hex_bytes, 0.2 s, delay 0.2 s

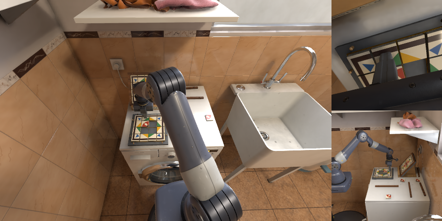R -129 673 549, 0 100 0, 100 0 3, 0. Base. Camera 711, 0 75 66, 100 0 0

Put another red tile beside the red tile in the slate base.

80280172C800800800A2E800800800
